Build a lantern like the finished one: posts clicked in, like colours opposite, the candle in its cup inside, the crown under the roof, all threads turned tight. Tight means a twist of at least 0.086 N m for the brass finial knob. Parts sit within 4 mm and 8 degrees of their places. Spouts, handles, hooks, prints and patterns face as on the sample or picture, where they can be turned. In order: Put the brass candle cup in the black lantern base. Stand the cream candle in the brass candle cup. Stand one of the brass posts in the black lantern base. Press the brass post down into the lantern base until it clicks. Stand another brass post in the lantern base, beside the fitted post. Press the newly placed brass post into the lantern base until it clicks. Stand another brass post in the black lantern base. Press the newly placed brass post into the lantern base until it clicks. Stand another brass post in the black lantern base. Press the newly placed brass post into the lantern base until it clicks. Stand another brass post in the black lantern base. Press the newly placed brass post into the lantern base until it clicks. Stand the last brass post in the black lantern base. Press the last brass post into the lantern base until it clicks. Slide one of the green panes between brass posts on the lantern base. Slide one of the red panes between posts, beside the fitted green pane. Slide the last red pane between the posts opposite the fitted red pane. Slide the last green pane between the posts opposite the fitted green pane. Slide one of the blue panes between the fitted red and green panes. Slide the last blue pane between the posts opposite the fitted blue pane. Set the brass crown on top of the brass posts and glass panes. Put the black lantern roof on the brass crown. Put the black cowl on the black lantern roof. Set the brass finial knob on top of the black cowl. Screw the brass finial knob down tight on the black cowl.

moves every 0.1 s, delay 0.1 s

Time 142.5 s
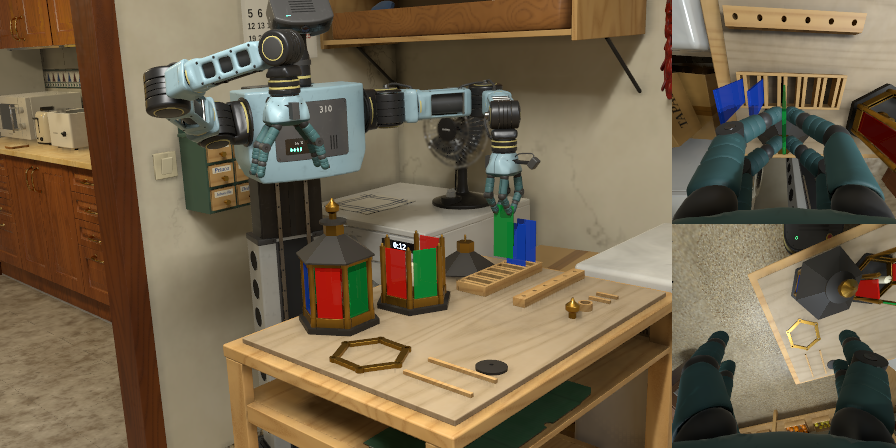C514 R474560619500600500591500542112t519434631i519566631m481566631r481434631e410525658 L592605705499600497432497427000t519507630i519493631m481493631r481508630e597549783

L416499515501463500500
L413504505501461500500
L413506492502460501500
L417506475501460501500
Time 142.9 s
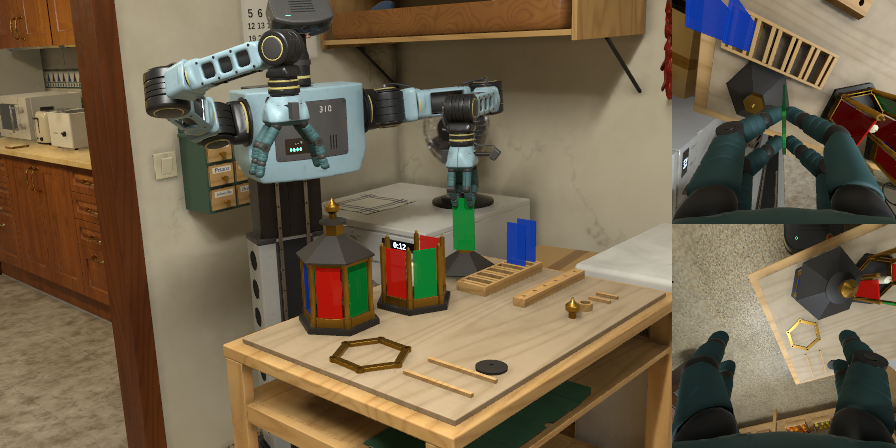C514 R474560619500600500591500542112t519434631i519566631m481566631r481434631e410525657 L563602708501600498470498405000t519507630i519493631m481493631r481508630e598547774

L422507461501460501500e486490405
L429508454501463501500
L437510455500467501500
L454514467500476502500
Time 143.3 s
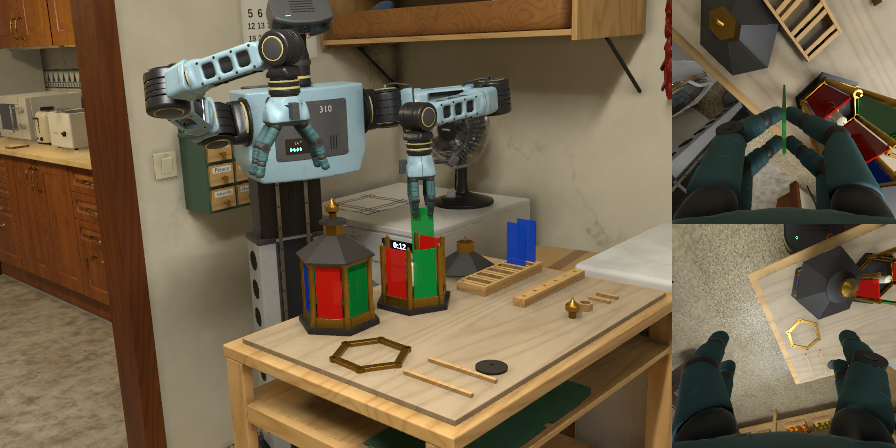C514 R474560619500600500591500542112t519434631i519566631m481566631r481434631e410525657 L539605694501600500513500401000t519507630i519493631m481493631r481508630e593544743

L472518481499486501500
L488515493499493501500
hold
hold
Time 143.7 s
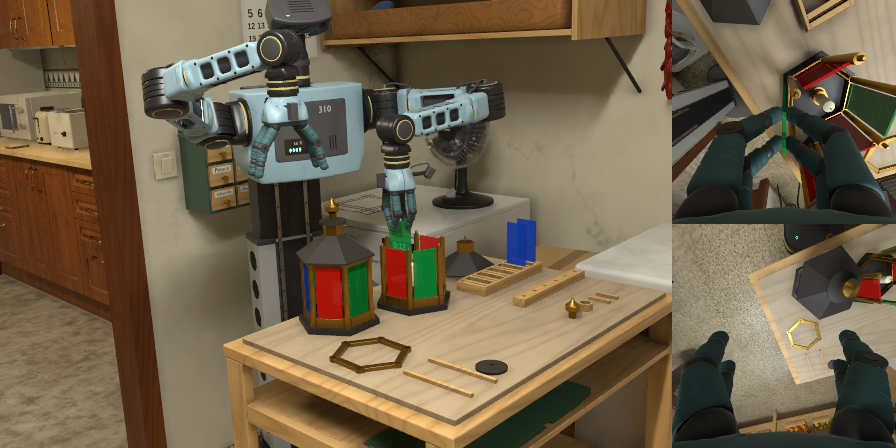C514 R473560619500600500591500542112t519434631i519566631m481566631r481434631e410525657 L530610687501600500530500405000t519507630i519493631m481493631r481508630e589546735

hold
hold
L499500500
L500500498
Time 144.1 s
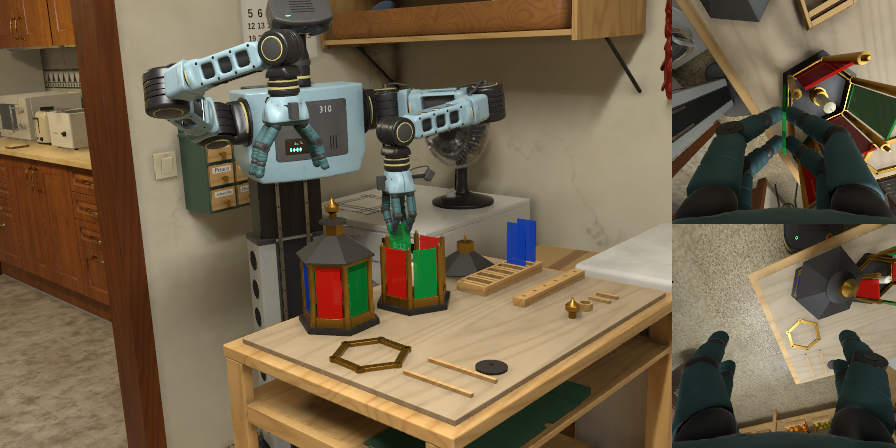C514 R474560619500600500591500542112t519434631i519566631m481566631r481434631e410525657 L530610687500600500530500405000t519507630i519493631m481493631r481508630e589546735

L501500496500501501500
L502500495
L502500494
L502500494500501500500
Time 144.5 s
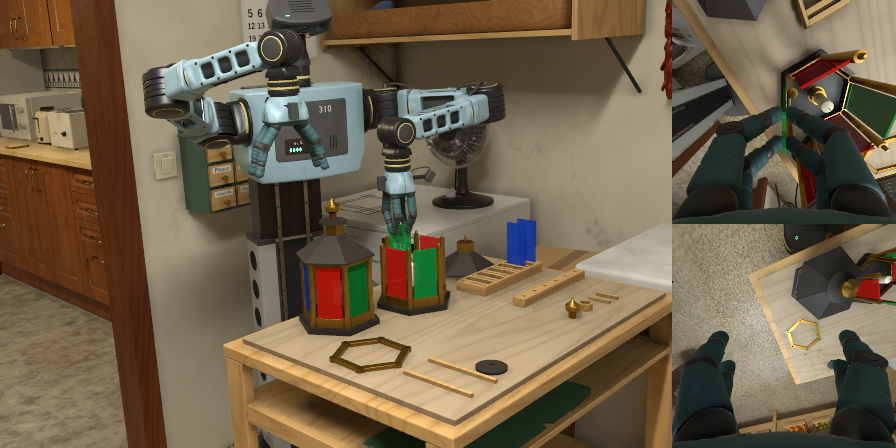C514 R474560619500600500591500542112t519434631i519566631m481566631r481434631e410525657 L530611686499600500529500404000t519507630i519493631m481493631r481508630e589547734

hold
L501501499500501500500
L500503500
L500505501
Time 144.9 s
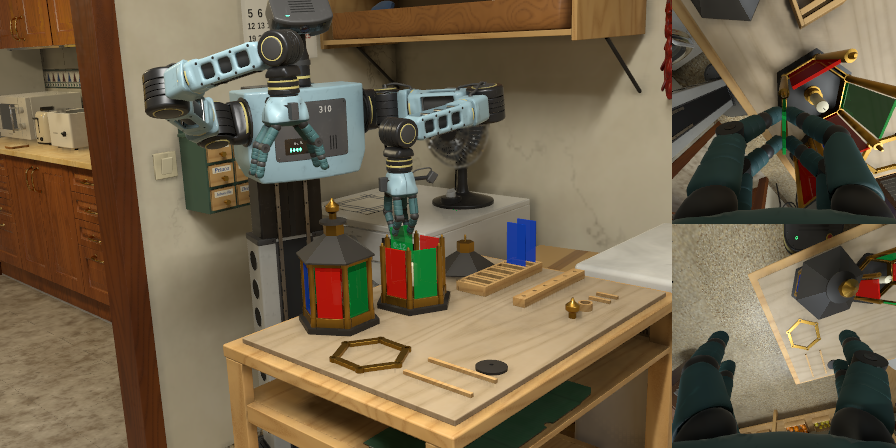C514 R473560619500600500591500542112t519434631i519566631m481566631r481434631e410525657 L531611684499600500529501404000t519507630i519493631m481493631r481508630e589547734

L500506501
L500507501
L500507501
L500507501
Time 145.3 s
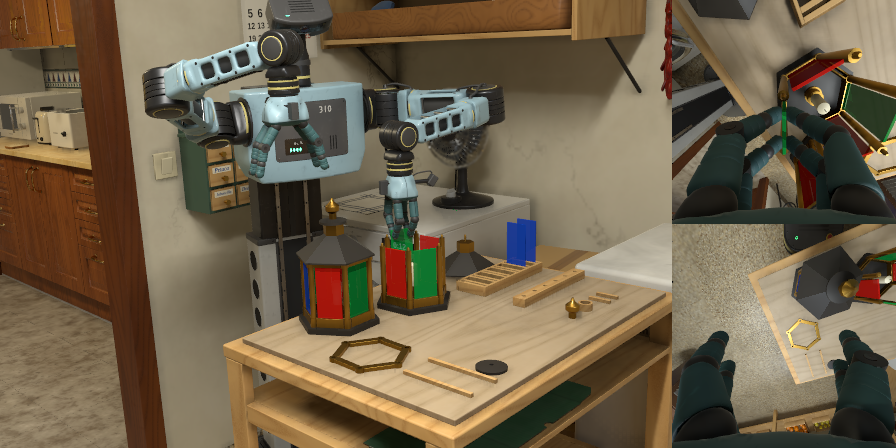C514 R474560619500600500591500542112t519434631i519566631m481566631r481434631e410525657 L531613684499600500528501404000t519507630i519493631m481493631r481508630e589548734

L500506502t500489495
L499506502
L499506501
L499506501
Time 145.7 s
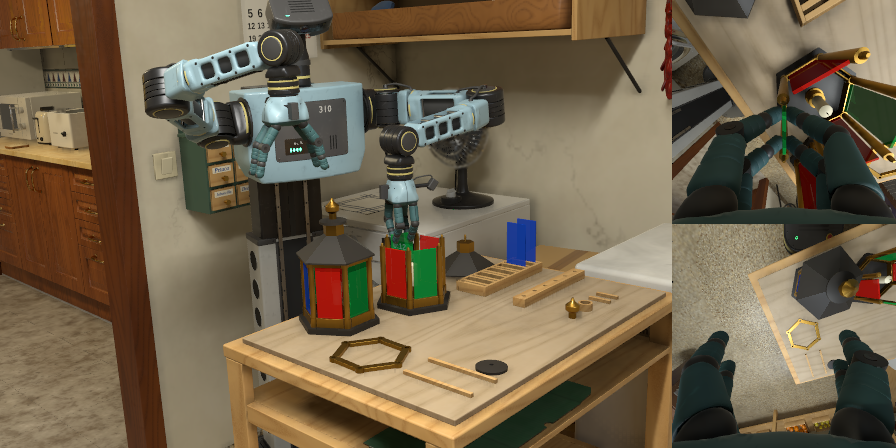C514 R474560619500600500591500542112t519434631i519566631m481566631r481434631e410525657 L531616684499600500528501404000t519507630i519493631m481493631r481508630e588549733

hold
hold
hold
hold
hold
